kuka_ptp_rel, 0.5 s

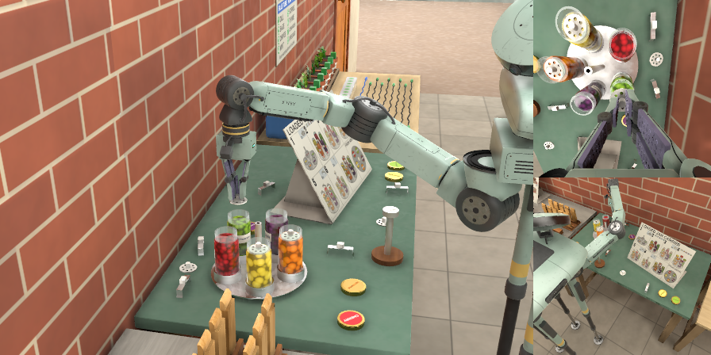R joints 32 111 -80 68 -73 106 -46, 808 54 197, 0 0 -100, 100 -6 0, 10. Torso joints 617. Base. Camera 423 1407 848, 21 -89 -40, -98 -22 -1

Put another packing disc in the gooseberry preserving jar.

PTP_REL {A1 1.18, A2 -2.02, A3 -0.88, A4 3.39, A5 -0.89, A6 -2.30, A7 1.42}
GRIP(0.0)
